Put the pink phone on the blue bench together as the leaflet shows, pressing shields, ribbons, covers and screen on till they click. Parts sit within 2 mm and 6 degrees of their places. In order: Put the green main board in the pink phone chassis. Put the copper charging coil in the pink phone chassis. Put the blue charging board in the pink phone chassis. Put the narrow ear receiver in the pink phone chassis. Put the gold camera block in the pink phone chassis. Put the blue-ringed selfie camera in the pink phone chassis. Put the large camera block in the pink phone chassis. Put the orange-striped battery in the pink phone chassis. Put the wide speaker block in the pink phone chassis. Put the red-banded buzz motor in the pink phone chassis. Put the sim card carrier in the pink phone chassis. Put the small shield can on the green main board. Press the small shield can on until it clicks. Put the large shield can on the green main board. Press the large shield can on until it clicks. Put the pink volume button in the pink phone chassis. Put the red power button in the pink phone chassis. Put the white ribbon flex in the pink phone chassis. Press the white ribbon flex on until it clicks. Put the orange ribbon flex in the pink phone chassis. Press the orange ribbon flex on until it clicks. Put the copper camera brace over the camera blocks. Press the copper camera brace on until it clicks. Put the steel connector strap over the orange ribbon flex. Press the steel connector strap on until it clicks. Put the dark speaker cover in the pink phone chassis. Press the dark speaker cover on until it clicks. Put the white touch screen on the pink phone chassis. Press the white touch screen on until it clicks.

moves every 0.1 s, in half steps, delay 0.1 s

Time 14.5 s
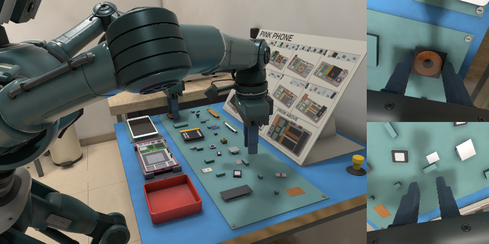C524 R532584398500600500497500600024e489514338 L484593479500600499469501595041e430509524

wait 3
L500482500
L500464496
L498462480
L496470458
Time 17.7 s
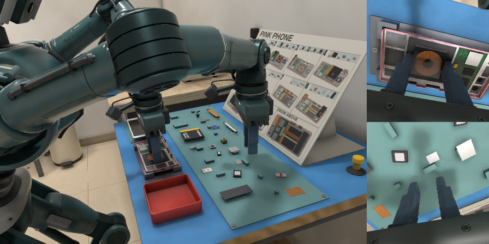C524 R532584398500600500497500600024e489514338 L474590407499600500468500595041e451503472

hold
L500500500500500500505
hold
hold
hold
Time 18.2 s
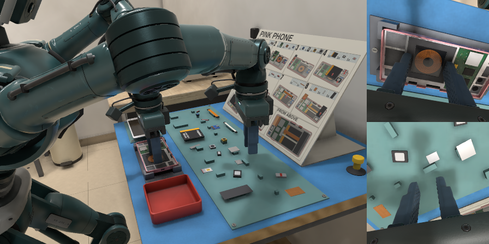C524 R532584398500600500497500600024e489514338 L474590407499600500468500595046e451503471

L500498500
L500494500
L502488500
L500486500
L500488500
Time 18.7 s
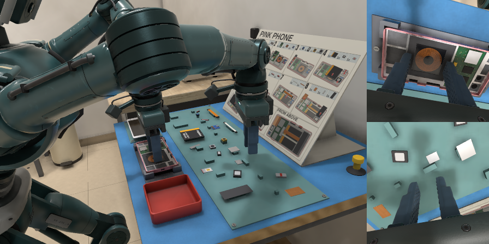C524 R532584398500600500497500600024e489514338 L474589407499600500468500595046e451502472

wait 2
L500500500
hold
R514494482 L502498502500494500470
R537482450 L506496508500482500500
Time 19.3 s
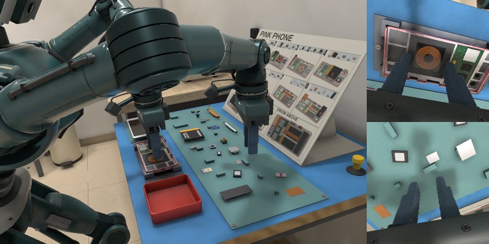C524 R532584398500600500497500600024e488514338 L474587407499600500468500595046e451501472

R551484429e494504476 L514494516500462500500
R549502431e496506482 L524490524500440500500
R535512450e500512488 L530488532498426498500
R516508476 L534488538498424498500
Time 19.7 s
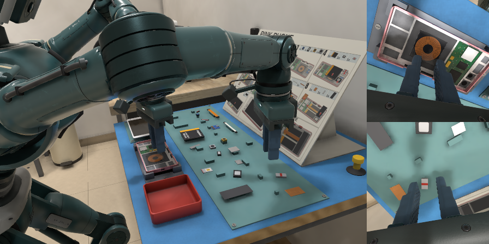C524 R541582385500600500497500600024e487515334 L477586410499600500442500582016e450499473

L538488542500424500500
R500500502 L540488542500422500500e488484504
L540492542500422498500e488484502
L540492542500424498500e492488502
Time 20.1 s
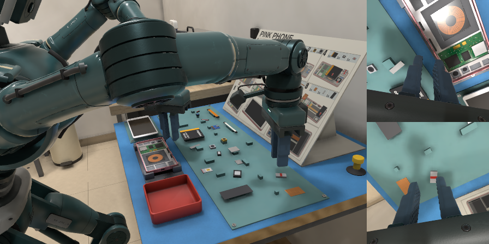C524 R543583383500600500497500600024e487516333 L486583420500600499404500529016e446495476

L540494544500422500500e494492502
L540496544500422498500e500500506
L540500542500422498500e504508514
L538502542500424500500e510518522
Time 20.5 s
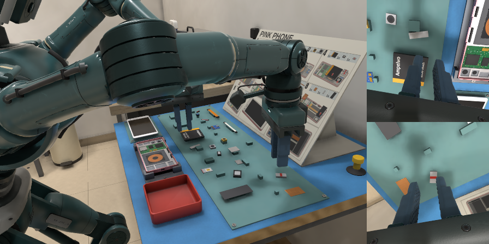C524 R543583383500600500497500600024e487516333 L494582428501600500403500477016e446494477

L538502544500424500500e512522522
L540504544500424498500e512524524
L540506542500422498500e514530524
L540508542500422498500e514530522
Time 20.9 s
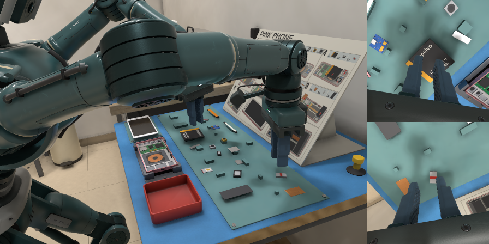C524 R543583383500600500497500600024e487516333 L503583437501600500432500427016e448499481

L538512542500422498500e514532518
L538514542500422498500e514534518
L536514538500426498500e516536514
L530514532500428500500e512530508
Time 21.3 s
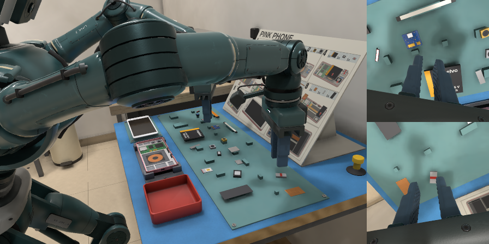C524 R543583383500600500497500600024e487516333 L512585447501600500486500401016e452506486

L522512526500440500500
L514508516500460498500
L508504506500480498500e504510504
L504502502
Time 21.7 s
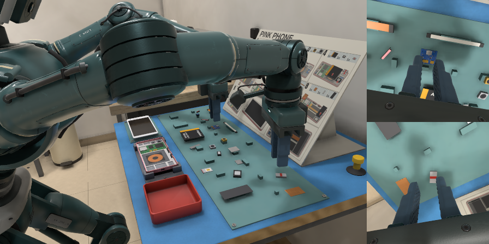C524 R543583383500600500497500600024e487516333 L517588452501600501529500404016e454511487

hold
L500500500500500500500
hold
L498506500
L496518498
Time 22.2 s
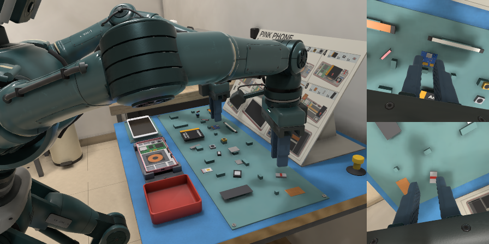C524 R543583383500600500497500600024e487516333 L518588453501600501532500405016e454512488

L498524498
L498522498
L498516498
L498512498
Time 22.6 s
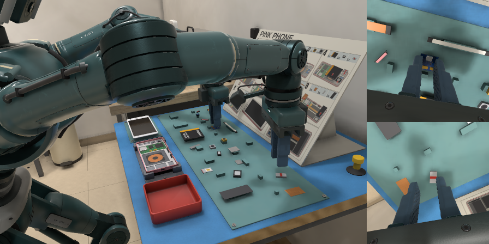C524 R543583383500600500497500600024e487516333 L517593452501600501532500405016e455514488

L500506500
hold
L500502502502498500496
hold
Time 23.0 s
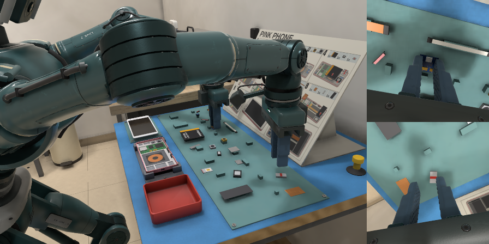C524 R543583383500600500497500600024e487516333 L517594452501600501532500405016e455514488

L500502500500500500496
hold
L500502500500500500497
hold
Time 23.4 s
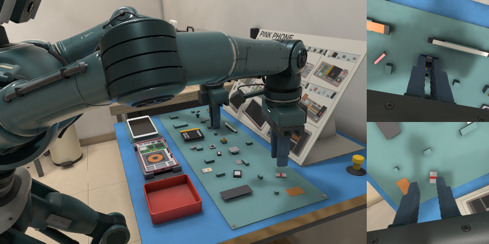C524 R543583383500600500497500600024e487516333 L517594452501600501533501406008e455514488

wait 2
L500492500
L500480500
L502472500
L500470498500502500500
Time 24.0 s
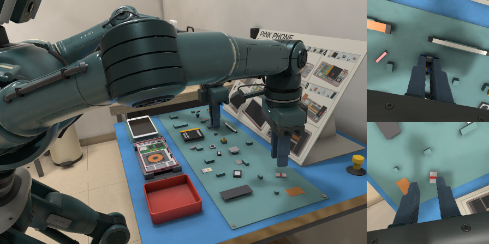C524 R543583383500600500497500600024e487516333 L517592452501600501533501406008e454513488

L490470484500510500500
L478470466500522500500
L461474444500540500500
L451480427500554502500
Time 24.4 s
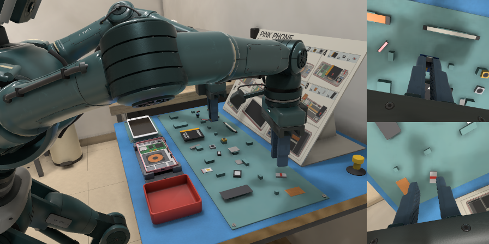C524 R543583383500600500497500600024e487516333 L514584447501600501521501402008e452508487

L447486421502562502500
L447492421500562502500
L445496421500562502500
L445500419500562500500
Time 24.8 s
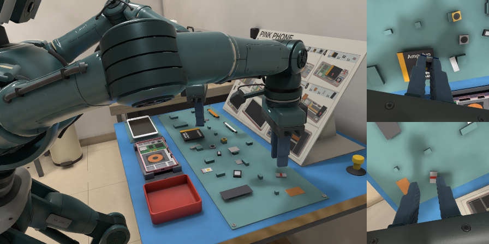C524 R543583383500600500497500600024e487516333 L503582432501600501480501402008e452506483

L447502419500562500500e502494462
L445506419500562502500
L445510419500562502500
L447514423500562502500
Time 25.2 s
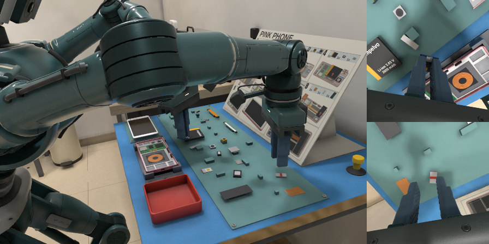C524 R543583383500600500497500600024e488516333 L491582414501600501437502422008e452505475

L453518430500560502500
L459518442500554500500
L472514458500540500500
L486508476500522500500
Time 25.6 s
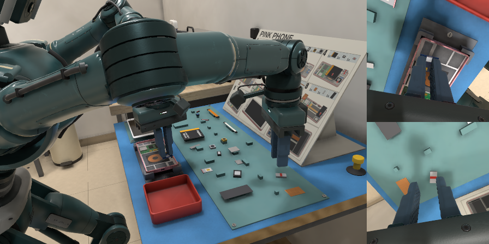C524 R543583383500600500497500600024e487516333 L480586399501600501409501458008e454508466

L496504490498510500500
hold
hold
L498506502
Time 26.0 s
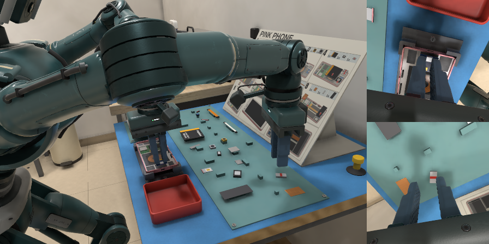C524 R543583383500600500497500600024e487516333 L478587396501600500405501469008e455509464

L498514502502500502500
L500514502
L500510502
L498506500
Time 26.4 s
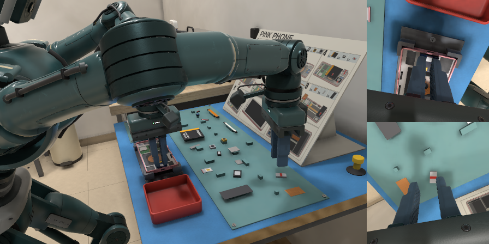C524 R543583383500600500497500600024e487516333 L478589396500600501405500469008e455511464

hold
L500502500
hold
hold
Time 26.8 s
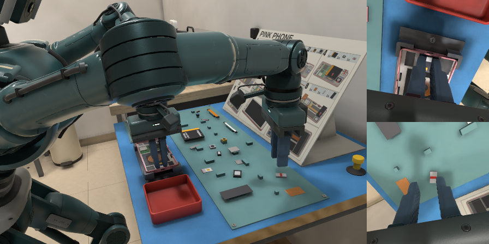C524 R543583383500600500497500600024e487516333 L478590396500600501405500469008e455511464

hold
L500500500500500500505
hold
hold
hold
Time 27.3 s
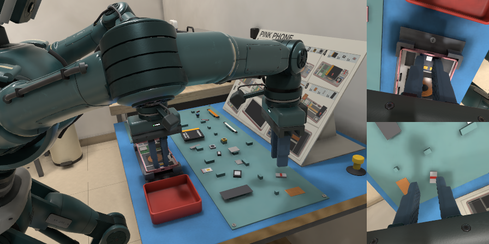C524 R543583383500600500497500600024e487516333 L478590396500600501405500469013e455511464

L500496500
L500492500
L500490500
L500488500
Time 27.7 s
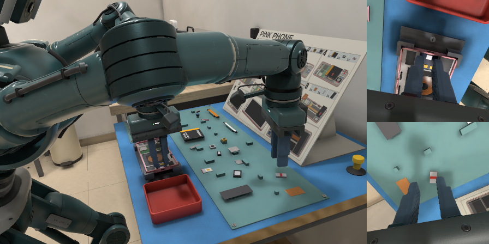C524 R543583383500600500497500600024e487516333 L478589396500600501405500469013e455511464

L500488500
hold
hold
hold
L502496512500500500505
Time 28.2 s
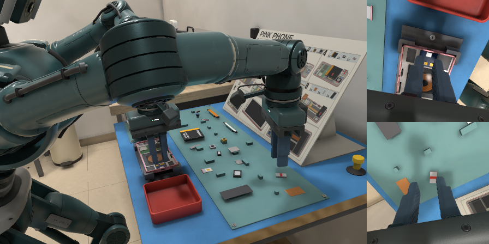C524 R543583383500600500497500600024e487516333 L478587396500600501405500469013e455510464

L504492526
L510486546
R498500502 L513482566
R492496508 L517480584
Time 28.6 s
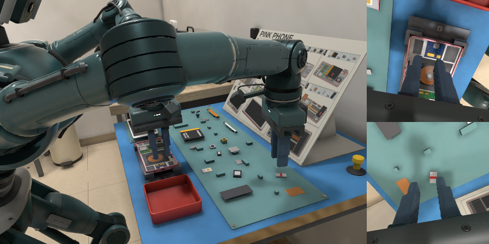C524 R543583383500600500497500600024e487516333 L479585402500600500405500469018e454508470

R484490518 L517482592500498500500e483482578
R470486532 L519484598e479486580
R456486546 L519486598e477494578
R445490559 L519490600e473498576
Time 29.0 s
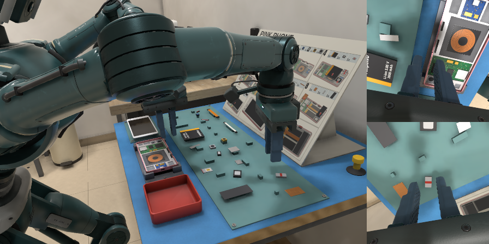C524 R539581386500600500497500600024e487514333 L483581421501600500405501468018e451505487

R439494567 L519492598
R435504569 L519496600
R437514567 L519498598500498500500
R445524557 L519500598
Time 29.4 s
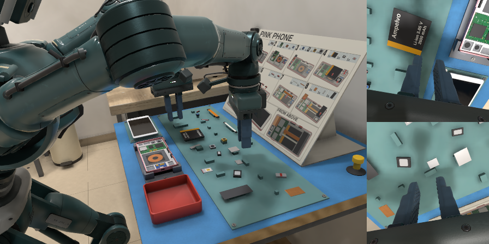C524 R526580400501600500497500600024e487511338 L488579443501600500405501468018e445506503

R456528546e506496528 L519504600
R470524532e504496522 L519508598
R484516518 L519508596
R494508506 L517508586500498500500
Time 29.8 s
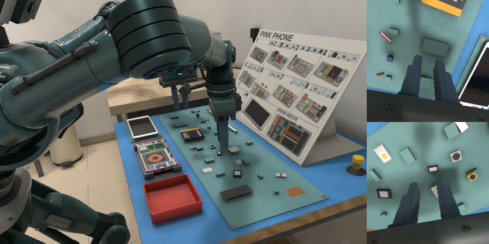C524 R516586411500600500497500600024e489510344 L493580468501600499406501467018e436510519

L515510572e480510526
L511508550
L506504530
hold
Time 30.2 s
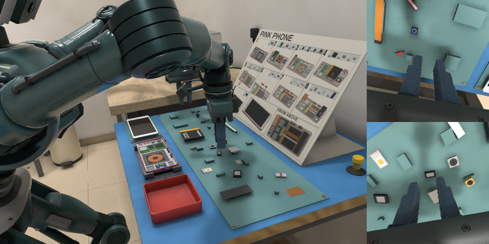C524 R515586411500600500497500600024e489511344 L496582481501600499406501466018e433512523

L500502504
hold
hold
R500516502500504500500
R500530506502508500500
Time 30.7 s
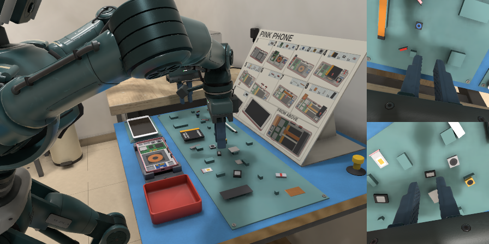C524 R515586411500600500497500600024e489511344 L496582482501600499406501466018e433512523

R498530506502508502500
R498522504
R500514502500502500500
R500510500
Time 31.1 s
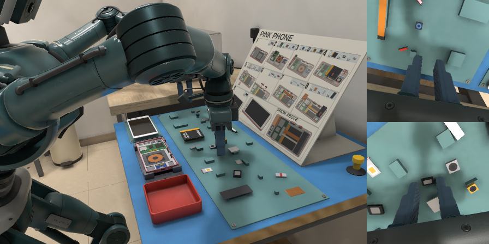C524 R515593412499600501502499600024e490514346 L496582482501600499406501466018e433512523

R500506500
hold
hold
R500500500500500500496
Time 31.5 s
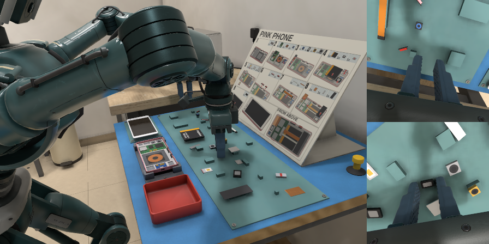C524 R515594412499600501502499600024e491514346 L496582482501600499406501466018e433512523

hold
R500500500500500500496
hold
R500500500500500500496
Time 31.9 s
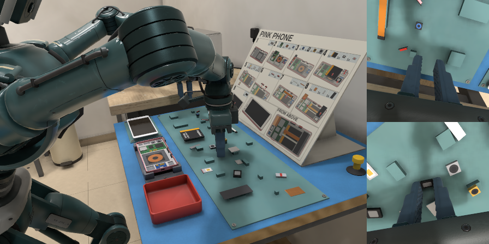C524 R515594412499600501502499600017e491514346 L496582482501600499406501466018e433512523

hold
R500500500500500500496
hold
R500500500500500500505
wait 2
R500490500
R500480500
R500472500
R498470500500502500500
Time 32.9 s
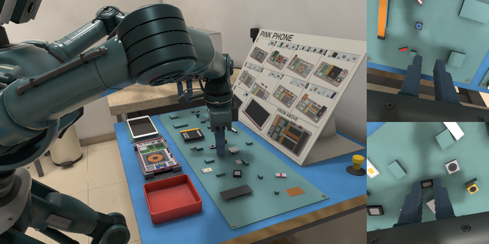C524 R515591412499600501502499600016e490513345 L496582482501600499406501466018e433512523

R486468506500510500500
R468470510500520500500e488470504
R446472519500536500500
R426478525500550500500
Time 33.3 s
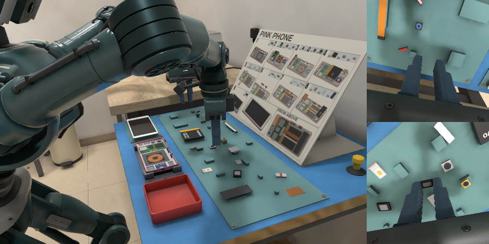C524 R510584414500600501514499599016e487507346 L496582482501600499406501466018e433512523

R418486529500556500500
R414492531502558502500
R416498529502558502500e482460532
R416502529502558500500
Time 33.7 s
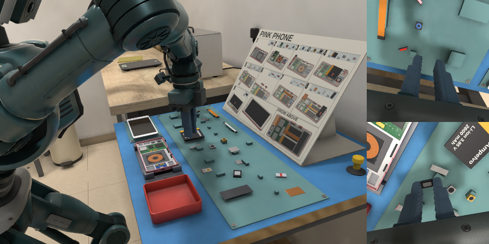C524 R495581419500600501549500587016e485501349 L496582482501600499406501466018e433512523

R414508529500560500500
R416512529502558502500
R426516525502556502500e475468552
R440518521500550502500
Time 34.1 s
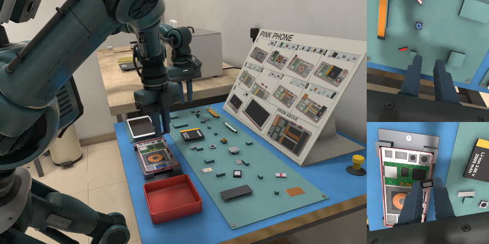C524 R476583426500600500582499557016e481492359 L496582482501600499406501466018e433512523

R460514514500538500500
R478510508502522500500
R490506502502510500500
hold
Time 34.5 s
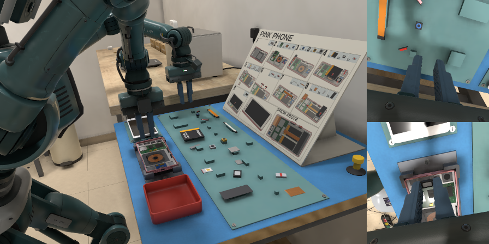C524 R467586429501600500595499531016e476488368 L496582482501600499406501466018e433512523

hold
hold
R500506496
R500512492498500502500
R500512492
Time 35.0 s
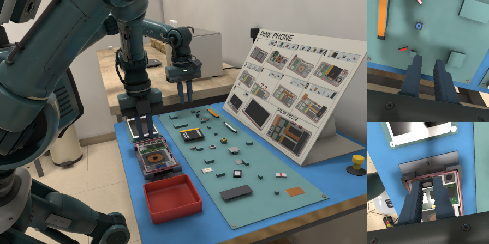C524 R466587428501600501595499530016e476488368 L496582482501600499406501466018e433512523

R500510496
hold
R500502500
hold
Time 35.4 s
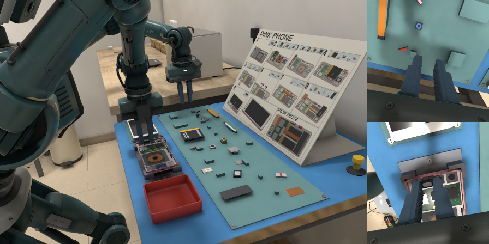C524 R466589427500600500595500530016e477489368 L496582482501600499406501466018e433512523

hold
R500500500500500500510
R500500500500500500505
hold
hold
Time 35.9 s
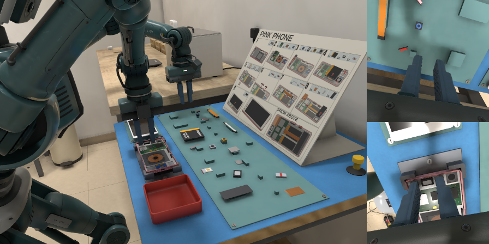C524 R466589427500600500595500530021e477489368 L496582482501600499406501466018e433512523

R500498500
R500494500
R500490500
R500486500
R500488500
